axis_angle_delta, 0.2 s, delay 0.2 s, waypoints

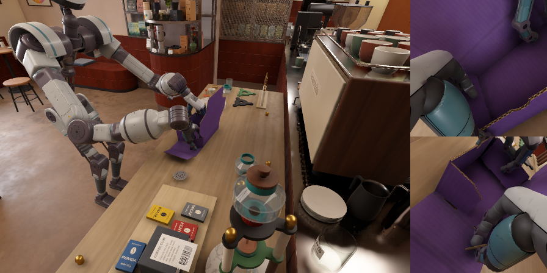R 844 -169 23, 20 -5 -98, 4 100 -4, 24, tips 17 54 150, 30 67 151, 9 131 153. L 790 65 54, 4 20 -98, -99 11 -2, 47, tips 24 -10 154, 20 -102 155, 8 -54 93. Base. Camera 1145 -991 693, -23 79 -57, 96 29 1

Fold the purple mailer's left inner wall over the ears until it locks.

right position: 0.0 -0.5 -3.0; rotation: -0.91 0.40 -0.03 5.3; gripper: 0.9; thumb: 0.6 1.5 -0.5; index: 0.0 -1.0 -0.4; middle: -1.2 -0.9 0.5
left position: 0.9 0.3 0.1; rotation: -0.85 -0.09 -0.51 6.7; gripper: 5.2; thumb: -0.3 0.3 0.0; index: -0.3 -0.4 -0.1; middle: 0.0 0.0 0.0
base: 0.0 0.0 -0.1
